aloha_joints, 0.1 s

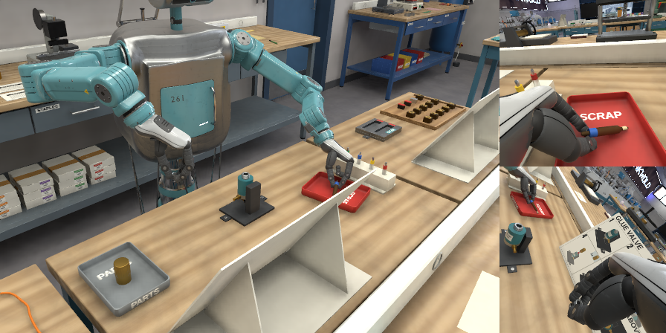R joints 106 49 -87 73 107 -66 -23, 609 -281 208, 0 0 -100, 70 71 0, 4, tips 15 35 124, 24 53 126, 6 54 125. L joints 52 46 -55 100 22 -61 104, 619 239 20, 37 -44 -82, -77 -64 0, 0, tips 16 -38 124, 16 -55 125, 7 -44 67. Torso joints 298. Base. Camera 1331 -608 660, -71 52 -48, 57 82 3
[0.908, 0.796, -0.956, 1.737, 0.386, -1.070, 1.816, 0.00, 0.016, -0.038, 0.124, 0.016, -0.055, 0.125, 0.007, -0.044, 0.067, 1.855, 0.859, -1.527, 1.267, 1.863, -1.148, -0.409, 0.04, 0.015, 0.035, 0.124, 0.024, 0.053, 0.126, 0.006, 0.054, 0.125, 0.298, 0.000, 0.000, 0.000]

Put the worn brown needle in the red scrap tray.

[0.909, 0.797, -0.958, 1.737, 0.384, -1.067, 1.811, 0.00, 0.016, -0.035, 0.124, 0.016, -0.057, 0.125, 0.007, -0.044, 0.066, 1.855, 0.859, -1.527, 1.267, 1.863, -1.148, -0.408, 0.00, 0.016, 0.039, 0.123, 0.023, 0.051, 0.125, 0.006, 0.052, 0.124, 0.298, 0.000, 0.000, 0.000]
